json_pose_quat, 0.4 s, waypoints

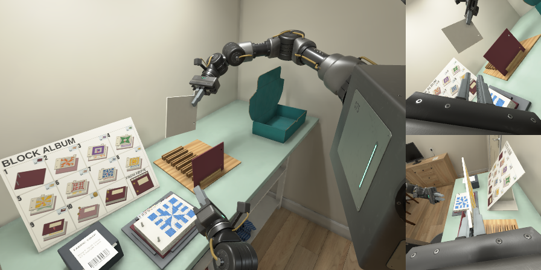R 601 -283 309, 24 83 -50, 96 -29 -3, 4. L 478 20 160, 65 -76 6, -33 -35 -88, 15. Base. Camera 299 459 620, 30 -82 -50, -95 -32 -5
{"right": {"position": [0.601, -0.283, 0.309], "rotation": [0.308, -0.699, -0.510, -0.396], "gripper": 0.004}, "left": {"position": [0.478, 0.020, 0.160], "rotation": [0.074, -0.389, 0.565, -0.724], "gripper": 0.015}, "base": [0.000, 0.000, 0.000]}

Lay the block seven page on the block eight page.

{"right": {"position": [0.571, -0.231, 0.311], "rotation": [0.409, -0.590, -0.527, -0.455], "gripper": 0.000}, "left": {"position": [0.479, 0.013, 0.208], "rotation": [-0.073, -0.376, 0.532, -0.755], "gripper": 0.024}}
